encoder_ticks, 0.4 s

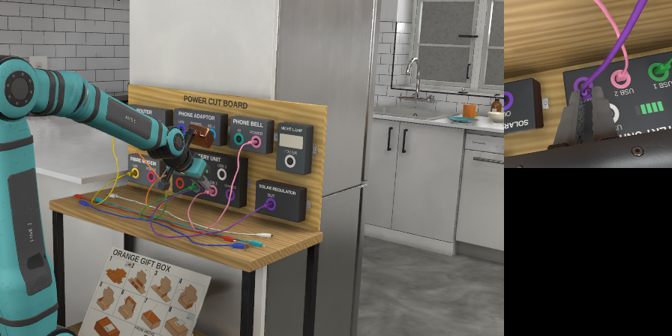R joints -16 -12 125 -10 17 12, 655 162 112, 75 17 -64, -22 98 0, 10. Camera -525 -1259 545, 68 70 -20, 72 -69 4
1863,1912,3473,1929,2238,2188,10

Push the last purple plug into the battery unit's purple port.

1864,1962,3493,1520,2146,2624,0
